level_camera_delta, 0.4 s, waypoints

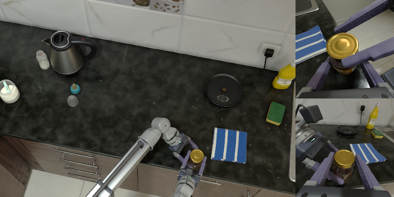R 223 1627 522, 35 37 86, 93 0 -38, 58. L 224 1692 529, 64 65 -41, -54 0 -84, 69. Camera 1728, 1 90 44, 100 -1 0

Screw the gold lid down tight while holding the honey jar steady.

R499500501500507500512 L501500501500500500490
